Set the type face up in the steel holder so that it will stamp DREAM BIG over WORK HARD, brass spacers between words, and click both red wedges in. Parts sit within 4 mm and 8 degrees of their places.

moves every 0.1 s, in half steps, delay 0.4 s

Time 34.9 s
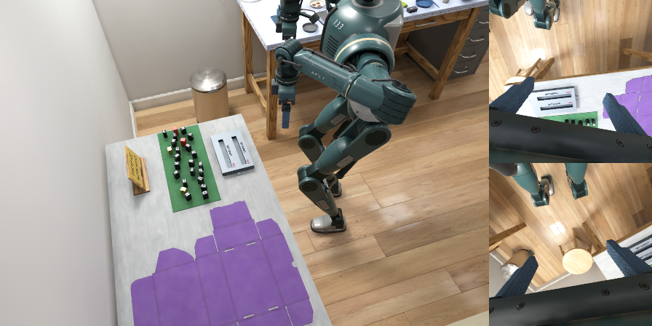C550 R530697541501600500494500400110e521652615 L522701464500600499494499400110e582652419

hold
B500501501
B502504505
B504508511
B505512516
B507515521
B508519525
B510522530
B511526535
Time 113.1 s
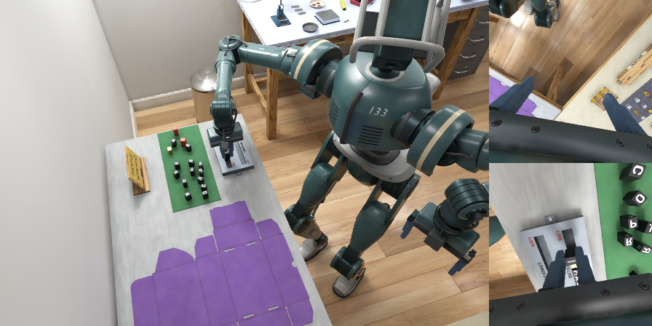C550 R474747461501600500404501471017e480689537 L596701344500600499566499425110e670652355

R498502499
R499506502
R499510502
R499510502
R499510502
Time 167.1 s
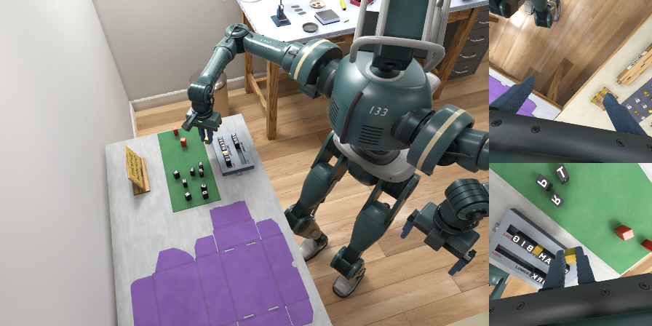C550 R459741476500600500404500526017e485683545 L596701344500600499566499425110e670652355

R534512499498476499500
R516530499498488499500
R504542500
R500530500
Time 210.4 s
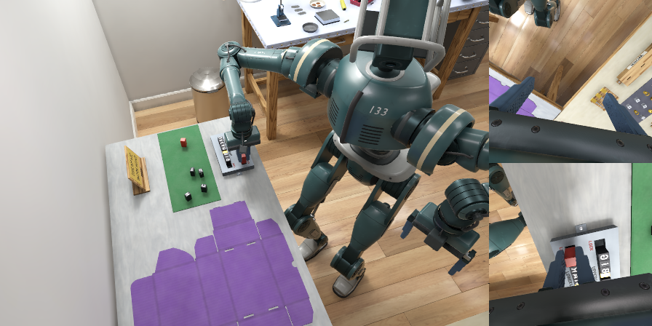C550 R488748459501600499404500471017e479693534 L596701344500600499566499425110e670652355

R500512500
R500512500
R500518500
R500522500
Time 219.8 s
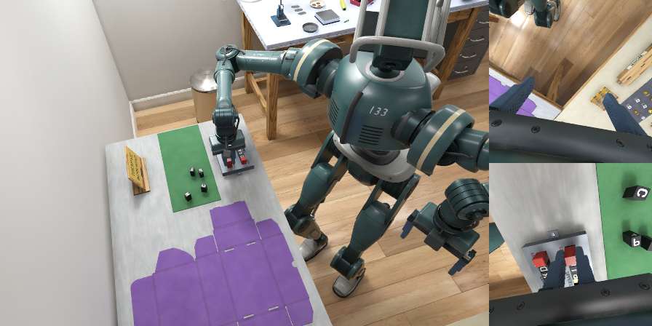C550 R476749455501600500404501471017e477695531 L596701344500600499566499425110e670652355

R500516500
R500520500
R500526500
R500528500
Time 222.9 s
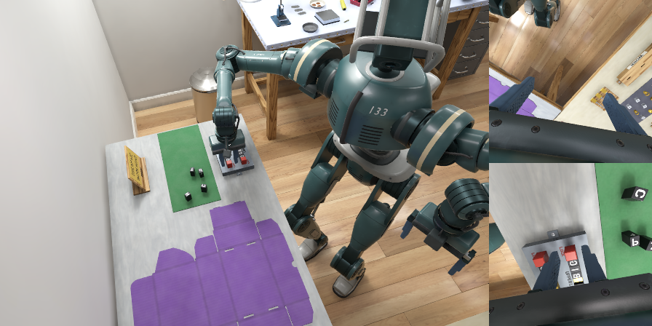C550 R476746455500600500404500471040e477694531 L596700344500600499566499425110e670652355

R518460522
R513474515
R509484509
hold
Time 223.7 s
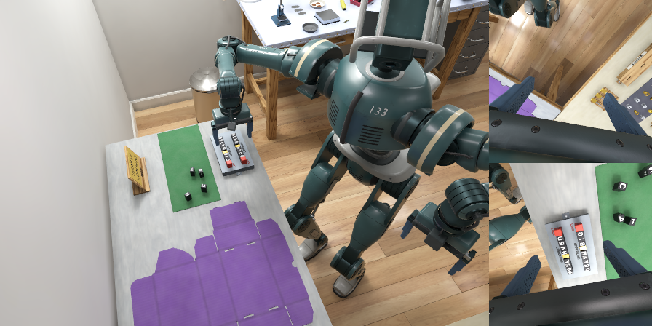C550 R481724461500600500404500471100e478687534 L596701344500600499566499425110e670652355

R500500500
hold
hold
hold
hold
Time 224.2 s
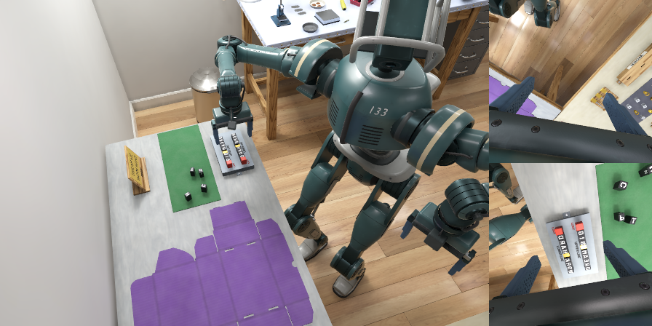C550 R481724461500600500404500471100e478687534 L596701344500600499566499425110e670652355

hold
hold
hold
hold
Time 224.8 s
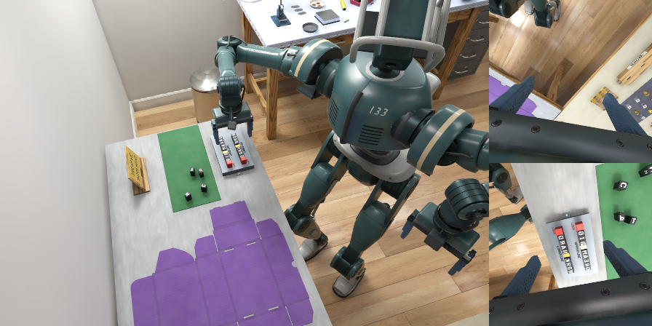C550 R481724461500600500404500471100e478687534 L596701344500600499566499425110e670652355

done
